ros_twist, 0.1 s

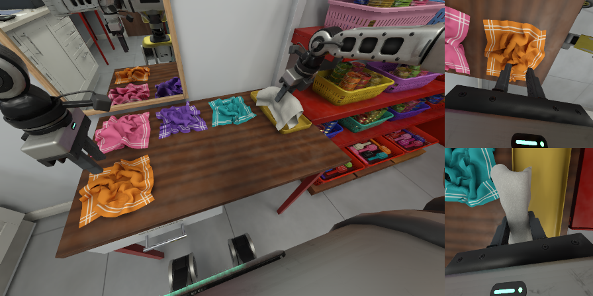R 546 -402 842, 32 9 -94, 24 -97 -2, 35. L 387 199 873, 0 0 -100, -100 -2 0, 30. Base. Head -17 50. Camera 114 -23 1161, 61 -19 -77, -30 -96 0

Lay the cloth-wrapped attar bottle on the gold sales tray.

right_twist: {linear: {x: 0.093, y: -0.132, z: -0.033}, angular: {x: -0.04, y: -0.02, z: -0.44}}
right_gripper: {position: 0.032}
left_twist: {linear: {x: 0.000, y: 0.000, z: 0.000}, angular: {x: 0.00, y: 0.00, z: 0.00}}
left_gripper: {position: 0.030}
cmd_vel: {linear: {x: 0.000, y: 0.000}, angular: {z: 0.00}}
head: {pan: 0.00, tilt: 0.00}
